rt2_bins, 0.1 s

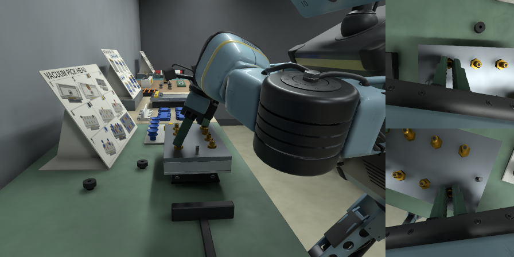R 448 -161 112, 37 22 -91, 51 -86 0, 12. L 526 3 112, 42 -8 -91, -17 -99 0, 12. Base. Camera 541 596 309, -8 -96 -28, -100 8 0

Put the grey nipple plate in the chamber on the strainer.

0 128 128 127 128 128 128 255 128 128 127 128 128 128 255 128 128 128
